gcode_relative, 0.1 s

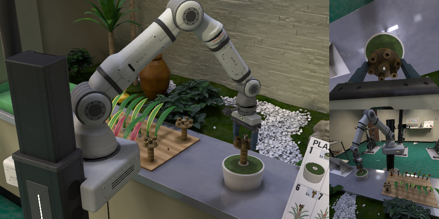R 487 -360 175, -1 0 -100, 47 88 -1, 82. Base. Camera -988 -831 999, 80 44 -41, 47 -88 -2

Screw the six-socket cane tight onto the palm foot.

G91 G1 X0.0 Y0.0 Z0.0 A0.0 B0.0 C0.0 S72.8
